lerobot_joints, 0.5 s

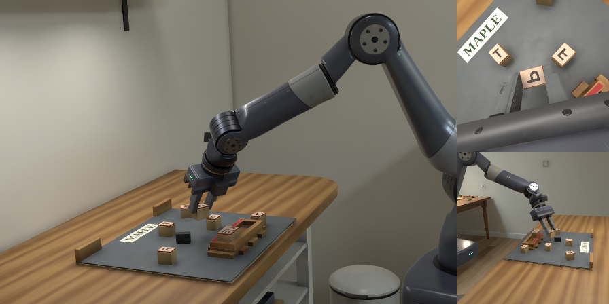R joints -30 39 77 -38 47 74, 611 200 84, 54 -21 -82, -37 -93 0, 31. Torso joints 385. Camera -229 1290 485, 56 -81 -20, -83 -56 -5
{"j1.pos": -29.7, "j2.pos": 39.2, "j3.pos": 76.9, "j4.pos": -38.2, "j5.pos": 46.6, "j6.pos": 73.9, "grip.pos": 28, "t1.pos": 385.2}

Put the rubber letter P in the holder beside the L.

{"j1.pos": -23.9, "j2.pos": 30.6, "j3.pos": 88.8, "j4.pos": -18.6, "j5.pos": 27.3, "j6.pos": 29.3, "grip.pos": 18, "t1.pos": 385.1}
